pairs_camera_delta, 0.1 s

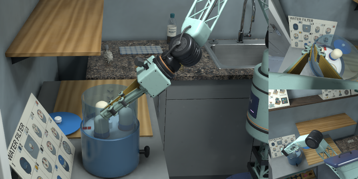R -91 77 1368, -76 60 24, -4 -42 91, 8. Camera 946, 0 -90 -45

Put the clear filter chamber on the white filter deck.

position x=+0 y=+4 z=+0 rotation rx=+1.1 ry=-0.2 rz=-0.2 grip=-7
